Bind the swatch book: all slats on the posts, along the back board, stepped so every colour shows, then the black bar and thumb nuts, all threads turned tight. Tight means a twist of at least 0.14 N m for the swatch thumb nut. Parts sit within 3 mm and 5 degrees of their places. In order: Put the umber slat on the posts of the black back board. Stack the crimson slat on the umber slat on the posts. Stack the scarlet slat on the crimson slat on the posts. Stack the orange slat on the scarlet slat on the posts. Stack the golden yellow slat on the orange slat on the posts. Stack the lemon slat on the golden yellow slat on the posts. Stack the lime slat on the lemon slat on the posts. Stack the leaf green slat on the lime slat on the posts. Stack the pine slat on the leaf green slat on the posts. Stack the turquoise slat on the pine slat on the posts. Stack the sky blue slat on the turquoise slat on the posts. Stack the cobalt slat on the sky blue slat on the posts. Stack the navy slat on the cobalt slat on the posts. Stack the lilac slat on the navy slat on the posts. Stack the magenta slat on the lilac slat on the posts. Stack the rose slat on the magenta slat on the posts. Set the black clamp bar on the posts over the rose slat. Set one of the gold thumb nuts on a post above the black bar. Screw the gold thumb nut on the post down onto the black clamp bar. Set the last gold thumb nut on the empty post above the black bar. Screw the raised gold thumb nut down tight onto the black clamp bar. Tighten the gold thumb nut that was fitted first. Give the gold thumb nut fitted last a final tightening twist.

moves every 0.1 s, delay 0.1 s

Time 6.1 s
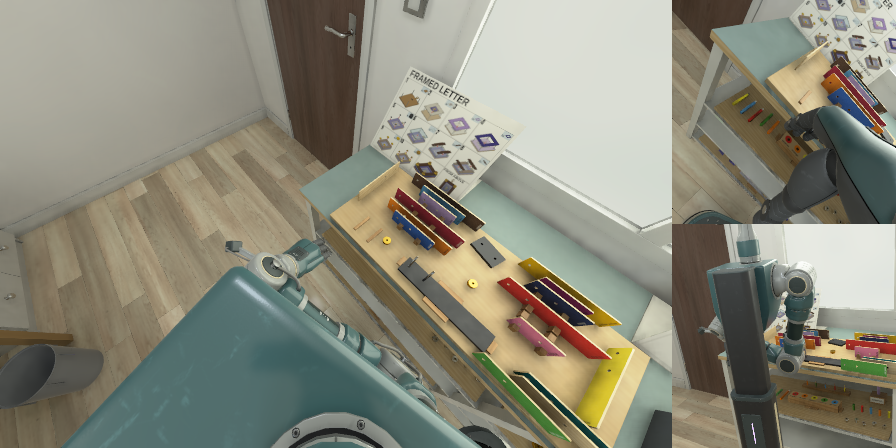C560 R479644301500600500556500583096t515488623i521606624m504606625r487607622l472604602e525631236 E534561

E497500
E480498
E451495
E417492
E387490
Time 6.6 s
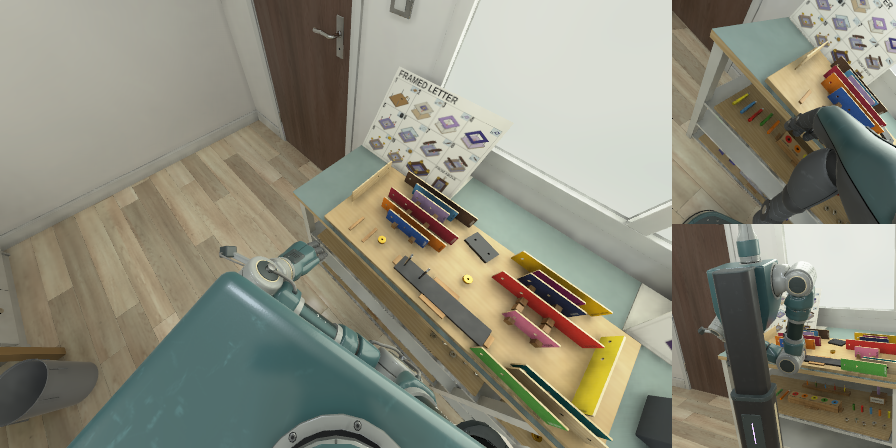C560 R474644299500600500550500587096t515488623i521606624m504606625r487607622l472604602e525631238 E530560

E369488
E366488
E379489
E406491
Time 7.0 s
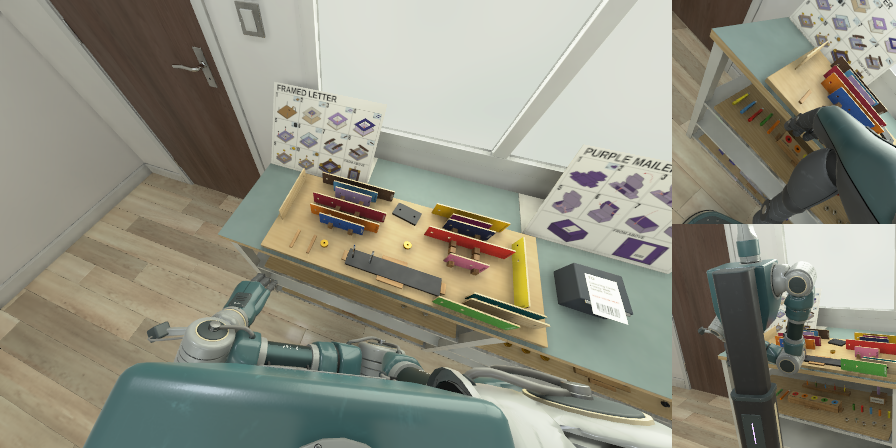C557 R446645278500600500501500600096t515488623i521606624m504606625r487607622l472604602e520632249 E501558

E442495
hold
hold
hold
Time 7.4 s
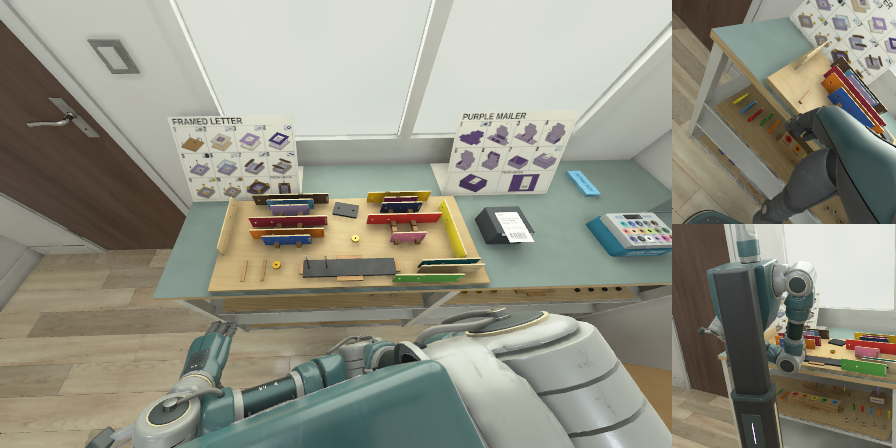C555 R434645258500600500469500595096t515488623i521606624m504606625r487607622l472604602e514632254 E482556

hold
hold
hold
R501497509t500502501i500498501m500497500r500497500l500498501
R503493520t500508501i500492501m500492500r500492500l500494503e501499514
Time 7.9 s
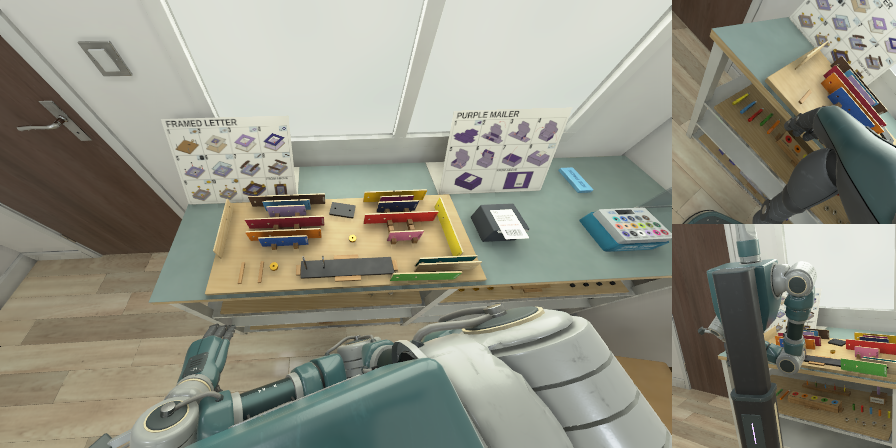C555 R434645257500600500468500595096t515488623i521606624m504606625r487607622l472604602e514632255 E482556

R504489534500501500500t500511501i500489501m500488500r500488500l500492504e500496532
R505486545500502500500t500512500i500488500m500488500r500488500e501493541
R506485550500502500500t500512500i500489500m500488500r500488500l501495502e503491541
R506486550500502500500t500512500i500489500m500488500r500488500l501492503e505489541
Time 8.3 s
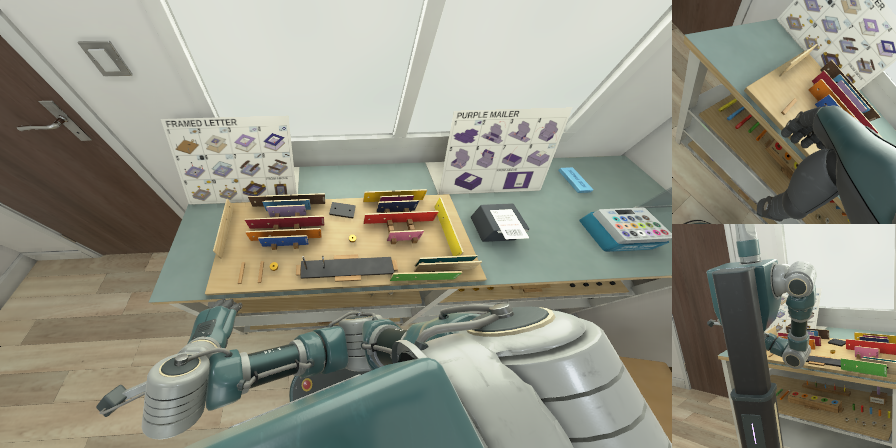C555 R436640273500600500470500595075t515502624i521591625m504592625r488592622l472596606e514631266 E482556

R506489549501502500500t500514500i500488500m500488500r500488500l500488502e508485547
R506492550502502501500t500512500i500489500m500488500r500488500l500485502e511484546
R507495551503503501500t500510500i500488500m500488500r500488500l500487500e514488535
R507498550503504501500t500509500i500488500m500488500r500488500l500488500e515491524
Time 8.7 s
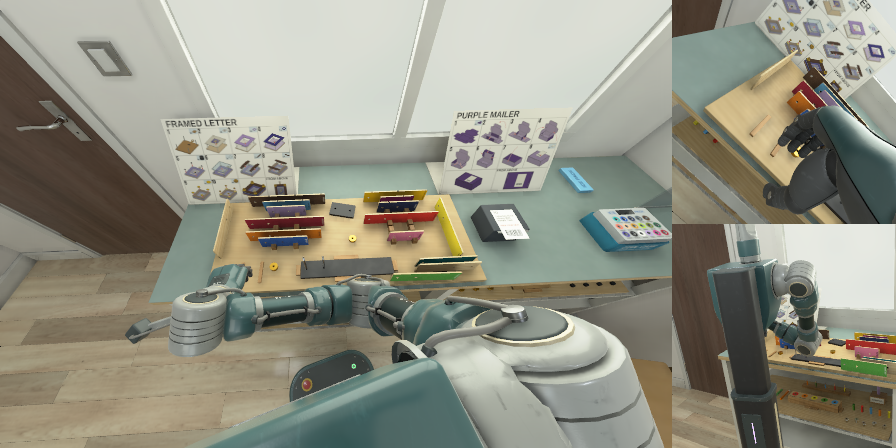C556 R438636295499600502473498596044t515517624i521577626m504576625r488576622l472580609e517625284 E482556

R506499550504504501500t500509500i500487500m500488500r500488500l500489500e515492519
R506499550504504501500t500509500i500488500m500488500r500489500l500488500e515492518
R507499551503503502500t500510500i500494500m500494500r500494500l500495500e514491518
R507499551503503502500t500502499i500497499m500499499r500496500l500495500e513491517
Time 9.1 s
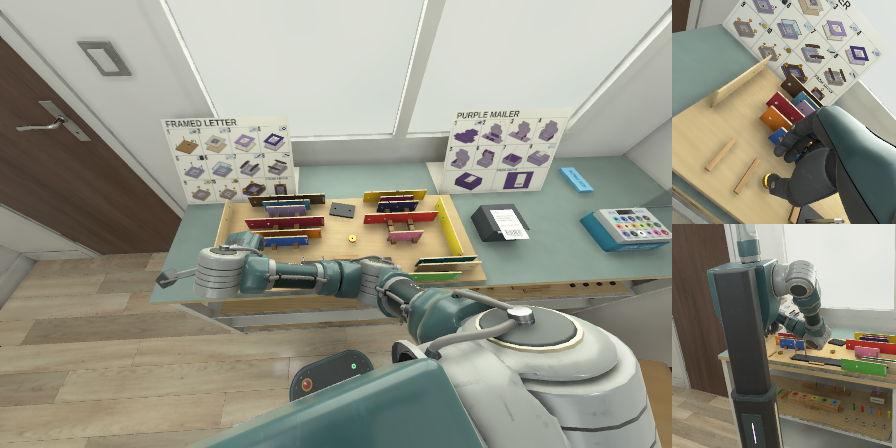C556 R441635317498600506479493597018t515528624i521561626m504561626r488561622l472565609e523621294 E482556

R507499551504504501500t501514496i500491497m500495498l500497500e511491516
R507499550504504501500t500503500i500499500m500498500r500499500e508490515
R506499550504504501500t501509498i500496499m500498500e507489514
R505500550504503501500t502519492i499490496m500495498e505489513
